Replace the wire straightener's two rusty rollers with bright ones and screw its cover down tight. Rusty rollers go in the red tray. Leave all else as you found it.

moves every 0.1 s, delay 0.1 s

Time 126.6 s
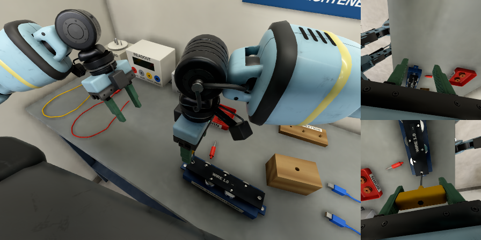C550 R511588300501600502450502413075e582533273 L466585325528594482552500586054e386560303

R500504500499530500500
R500504500499512500500
hold
hold
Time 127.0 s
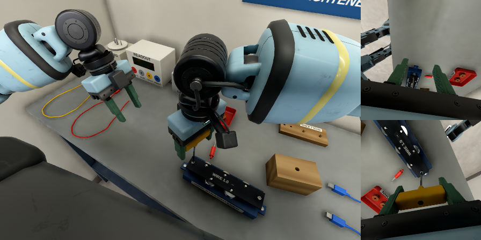C550 R511588300502600500421502438075e582533273 L466585325528594482552500586054e386560303

R501500499
R501497499500497500500
R501497499500478500500
R500499500500461500500
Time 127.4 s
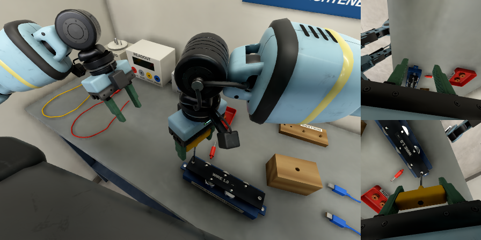C550 R511587299502600501425502434075e582532272 L466585325528594482552500586054e386560303

R500502500500470500500
R500503500
R500504500e500499500
R500504500500504500500e500498500
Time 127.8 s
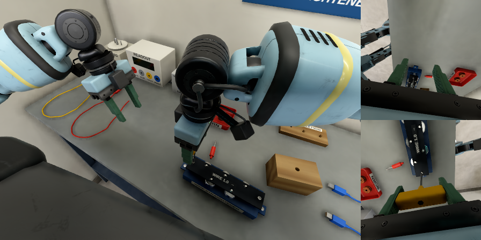C550 R511588299502600501452502412075e582534272 L466585325528594482552500586054e386560303

R500504500500523500500e500499500
R500504500500540500500e500500500
R500504500500531500500e500499500
hold
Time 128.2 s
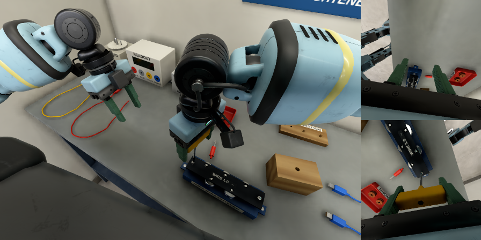C550 R511587299502600501424502435075e582532272 L466585325528594482552500586054e386560303

hold
hold
R500500501
R500497502500497501500
R500497501500478501500
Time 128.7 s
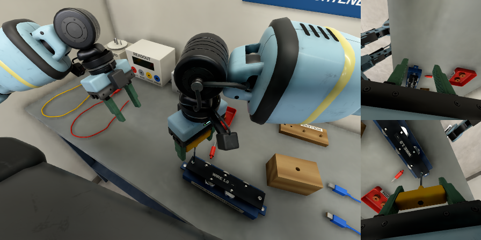C550 R511587299502600501421502438075e582531272 L466585325528594482552500586054e386560303

R500499500500461500500
R500502500500470500500
R499504500
R500504500
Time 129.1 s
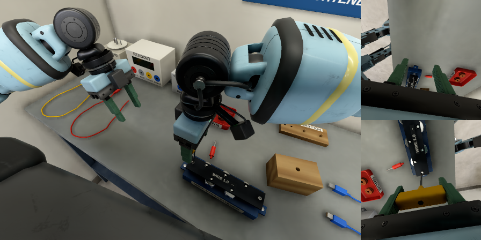C550 R511587299501600501448502414075e583533272 L466585325528594482552500586054e386560303

R500504500500504500500
R500504500500523500500
R500504500499540500500e498496500
R500504500499531500500
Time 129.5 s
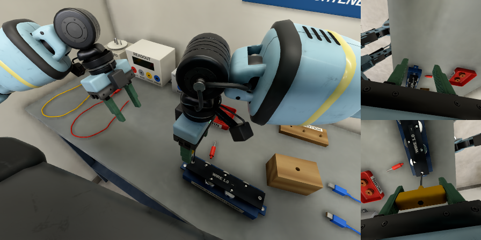C550 R511587299501600501446502416075e582533272 L466585325528594482552500586054e386560303

hold
hold
R500504500500501500500
hold
hold
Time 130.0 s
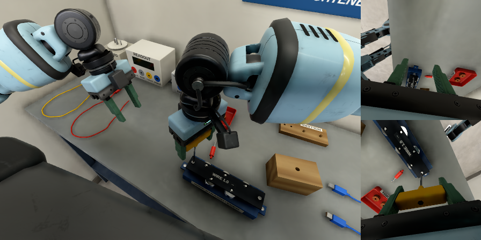C550 R511587299502600500421502439075e582532272 L466585325528594482552500586054e386560303

R500500499
R499497499500497500500
R499497499500478500500 L500500500
R499499499500461500500
R500502500500470500500
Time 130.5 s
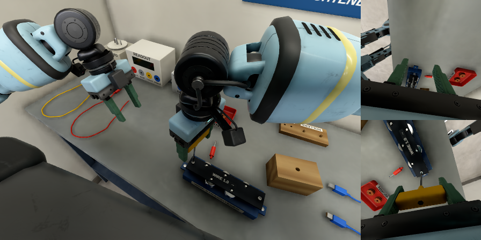C550 R511587299502600501437502423075e582532272 L466585325528594482552500586054e386560303

R500503500
R500504500
R500504500500504500500
R500503500500522500500
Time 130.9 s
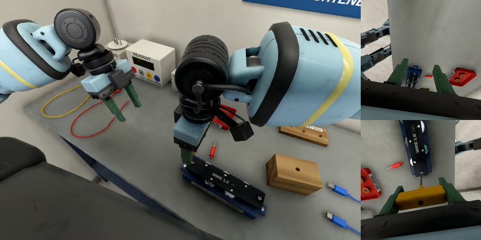C550 R511588299501600501451502413075e582534272 L466585325528594482552500586054e386560303

R500501500500539500500
R500501500500531500500
hold
hold
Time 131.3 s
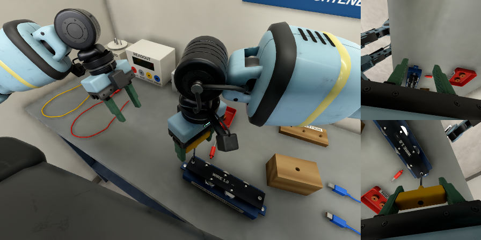C550 R511588299502600501422502438075e582533272 L466585325528594482552500586054e386560303

hold
R501502500500525500500e501496499
R501503500500550500500
R501503500500559500500
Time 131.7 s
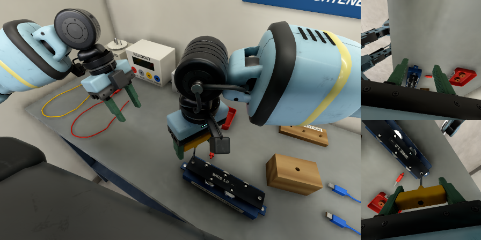C550 R511588299502600500408502460075e582533272 L466585325528594482552500586054e386560303

R501503500500560500500
R500503500500560500500e500493499
R500503500500561500500
R500503499500560500500
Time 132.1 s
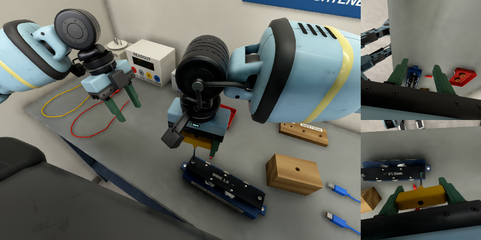C550 R511588299501600499411502546075e582530272 L466585325528594482552501586054e386560303

R500503499500560500500
R500503500500560500500e500491498
R500503500500560500500
R500503500500561500500
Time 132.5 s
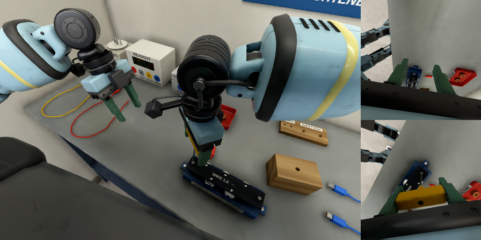C550 R511588299500600498481502598075e582527271 L466585325528594483552500586054e386560303

R500503500500560500500
R500503500500560500500
R500503500500561500500e498488498
R500503500500561499500
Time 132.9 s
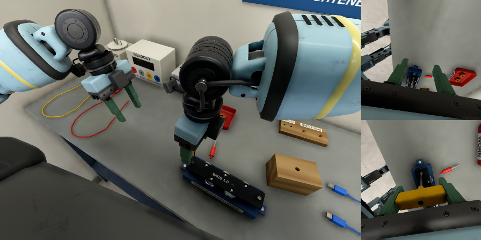C550 R511588299498600499555502583075e582523271 L466585325528594482552500586054e386560303

R500503500500560499500
R500503500500560499500
R501503501500559500500
R501503501500560499500e492483496
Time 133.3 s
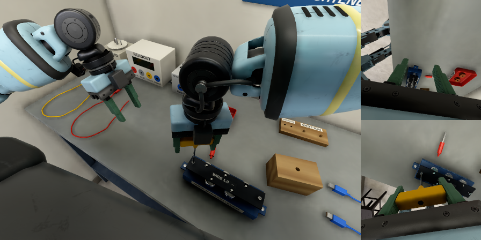C550 R511588299498600501600502497075e581518269 L466585325528594482552500586054e386560303

R501503500500560499500
R501504500500561499500
R501504500500561499500
R501504500500560499500
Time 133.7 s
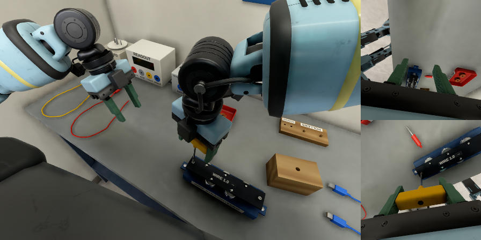C550 R511588299498600502568502427075e578511267 L466585325528594482552500586054e386560303

R501503500500556499500
R501499500500535499500
R501495500500508499500
R501494500500478499500
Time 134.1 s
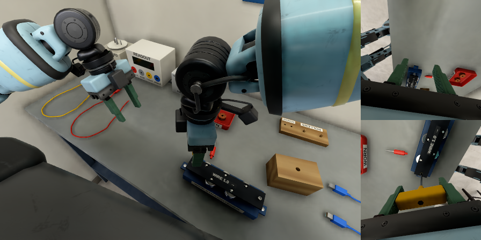C550 R511588299500600502502502400075e575505265 L466585325528594482552500586054e386560303

R501496500500454499500
R500499500499442500500
R499500500499441500500e508515505
R499500500500441500500
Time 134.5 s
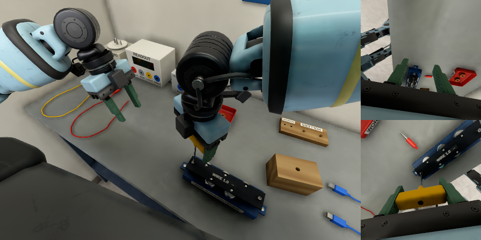C550 R511586299500600501555501416075e577509267 L466585325528594482552500586054e386560303

R499500500500441501500
R500500499500441501500
R500500499500441500500
R500500499500441500500e503511503
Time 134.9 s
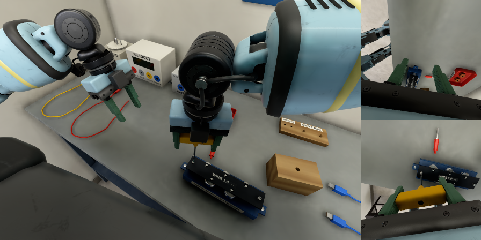C550 R511586299498600501600502501075e581516269 L466585325528594482552500586054e386560303

R500500500500440500500
R500499501500441501500
R500501500499441500500
R500500500500440500500
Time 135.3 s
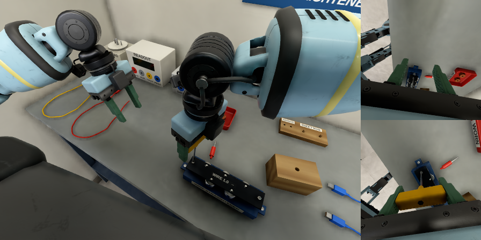C550 R511587299498600499563502578075e582522270 L466586325528594482552500586054e386560303

R500500499500440500500e500507502
R501500500500441500500
R500499500500441500500
R500499500500441500500
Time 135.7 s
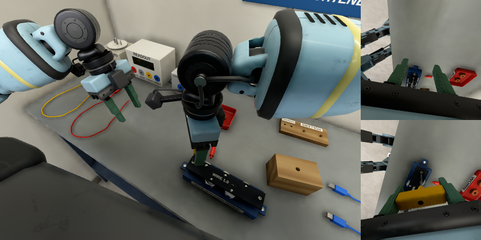C550 R511586299500600498478502598075e582526271 L466585325528594482552500586054e386560303

R500501500499441500500
R500500501500440500500e500506501
R500500501500440500500
R500500500500441500500
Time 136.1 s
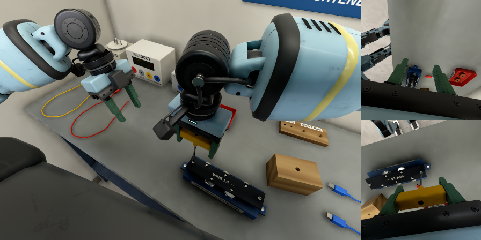C550 R511587299501600499416502554075e582530272 L466585325528594482552500586054e386560303

R500500500499441500500
R500499500500441500500e499503501
R499500500500440500500
R500500500500441500500
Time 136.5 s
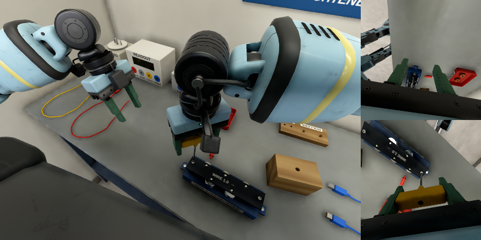C550 R511586299502600500409502459075e582532272 L466585325528594482552501586054e386560303

R500501501500444500500
R500502501500465500500
R500503500
R500505500
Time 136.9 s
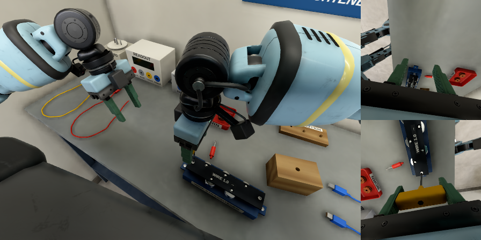C550 R511587299501600501452502412075e582535272 L466585325528594482552500586054e386560303

R500506500500500500500
R500505500
hold
hold
R500503500500525500500
